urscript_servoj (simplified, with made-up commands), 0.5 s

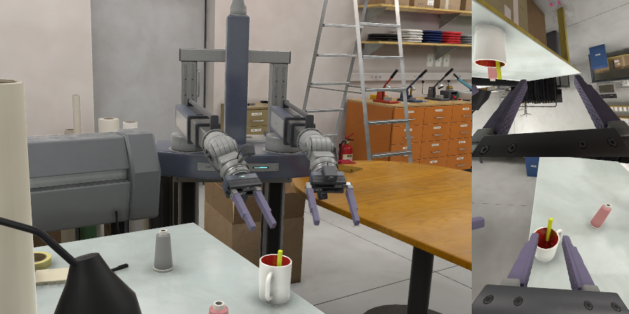R joints -9 89 98 20 -34 156, 820 -4 155, 79 32 -52, 37 -93 0, 40. L joints 0 54 85 0 -31 0, 794 170 156, 86 0 -52, 0 100 0, 80. Torso joints 506. Camera 1904 -151 534, -98 8 -21, 7 100 2
right: servoj([-0.1552, 0.089, 0.098, 0.3505, -0.5874, 2.7261])
right: rq_move(128)
left: servoj([0.0005, 0.054, 0.085, 0.0048, -0.5422, -0.0024])
left: rq_move(0)
set_torso([0.506])

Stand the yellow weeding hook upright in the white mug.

halt
